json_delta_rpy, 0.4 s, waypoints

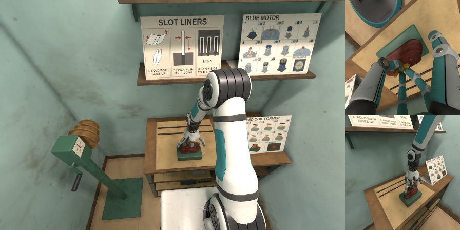R 514 23 968, 1 -2 -100, 100 0 1, 19, tips 0 -19 148, 89 -29 145, 8 13 146, -11 14 146, -90 -29 145. Base. Camera 21 182 1805, 67 -5 -74, -7 -100 0

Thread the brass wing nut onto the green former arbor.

{"arm": {"position": {"x": 4.5, "y": -2.9, "z": 4.2}, "rotation": {"roll": 0.8, "pitch": 0.1, "yaw": 0.0}, "grip": 0.26, "thumb": {"thumb_x": 0.0, "thumb_y": -12.2, "thumb_z": -2.2}, "index": {"index_x": 17.5, "index_y": -5.6, "index_z": -9.6}, "middle": {"middle_x": 8.1, "middle_y": 10.6, "middle_z": 0.9}, "ring": {"ring_x": -6.9, "ring_y": 10.4, "ring_z": -0.1}, "little": {"little_x": -14.0, "little_y": -4.2, "little_z": -8.6}}, "base": {"forward": 0.1, "left": 0.0, "turn_left": 0.0}}
